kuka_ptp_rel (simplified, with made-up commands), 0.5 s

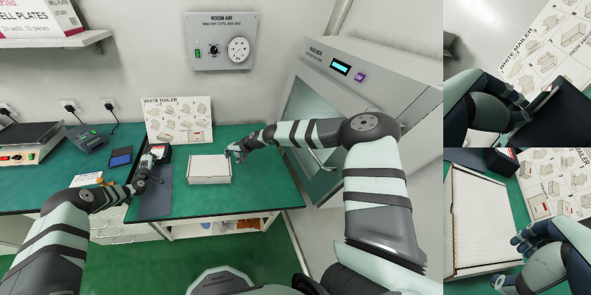R joints 118 31 37 94 16 -7 -57, 576 -139 944, -4 6 -100, 80 59 0, 44, tips 13 11 104, 18 68 106, 3 68 105, -10 68 102. L joints 84 24 17 61 -42 46 -52, 710 260 875, 76 -6 -64, -64 5 -77, 0, tips 13 -34 105, 18 -46 106, 4 -46 105, -10 -44 103. Torso joints 757. Base. Camera 136 -14 1491, 69 -12 -72, -17 -99 0

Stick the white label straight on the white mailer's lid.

R: PTP_REL {A1 0.45, A2 1.05, A3 -0.69, A4 -0.17, A5 -0.31, A6 -0.87, A7 -0.93}
L: PTP_REL {A1 2.31, A2 0.63, A3 -0.49, A4 3.02, A5 -0.34, A6 0.49, A7 -1.04}
L: SET_thumb({thumb_x 0.0, thumb_y -1.0, thumb_z -0.3})
L: SET_index({index_x -0.8, index_y 1.8, index_z -1.0})
L: SET_middle({middle_x 0.0, middle_y 1.5, middle_z 0.1})
L: SET_ring({ring_x -0.5, ring_y -1.3, ring_z -0.9})
